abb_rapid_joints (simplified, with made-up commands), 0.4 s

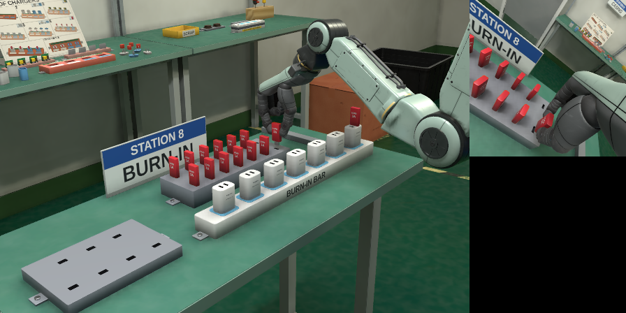R joints 28 10 111 5 -84 -8, 575 -218 92, 0 0 -100, 95 -33 0, 8, tips 19 37 148, 21 74 150, 9 53 82, -13 49 73. Torso joints 677. Camera 119 976 540, 40 -84 -38, -91 -42 -3
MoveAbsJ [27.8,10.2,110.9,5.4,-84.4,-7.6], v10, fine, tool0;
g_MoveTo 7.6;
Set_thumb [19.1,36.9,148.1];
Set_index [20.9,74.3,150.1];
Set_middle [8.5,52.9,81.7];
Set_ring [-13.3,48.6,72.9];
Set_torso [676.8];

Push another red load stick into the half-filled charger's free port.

MoveAbsJ [31.7,12.4,118.9,7.5,-95.0,-9.4], v200, fine, tool0;
g_MoveTo 0.0;
Set_thumb [20.4,51.1,143.9];
Set_index [22.9,60.3,145.0];
Set_middle [8.5,52.9,77.4];
Set_ring [-13.3,50.4,68.4];
